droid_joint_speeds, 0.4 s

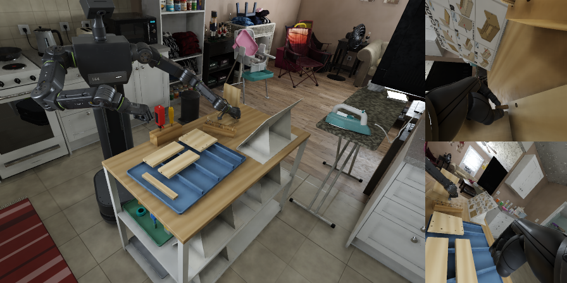R joints 73 15 -65 74 94 -53 -25, 579 96 1092, 1 34 -94, 29 90 33, 0, tips 18 37 67, 15 38 104, 5 37 62, -8 34 56, -19 33 51. L joints -9 60 0 65 4 -58 45, 303 758 837, -45 47 -76, -64 -76 -9, 0, tips 11 -31 104, 13 -49 104, 6 -37 58, -8 -35 51, -18 -34 46. Torso joints 782. Base. Camera 1511 -101 1646, -71 41 -57, 45 89 7

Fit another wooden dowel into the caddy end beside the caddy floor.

[0.00, 0.00, 0.00, 0.00, 0.00, 0.00, 0.00, 1.00, 0.000, 0.000, 0.000, 0.000, 0.000, 0.000, 0.000, 0.000, 0.000, 0.000, 0.000, 0.000, 0.000, 0.000, 0.000, 0.01, -0.01, 0.00, 0.00, -0.01, 0.00, 0.00, 1.00, -0.004, 0.012, 0.002, -0.001, -0.011, 0.002, 0.000, 0.000, 0.000, 0.000, 0.000, 0.000, 0.000, 0.000, 0.000, 0.000, 0.000, 0.000, 0.000]
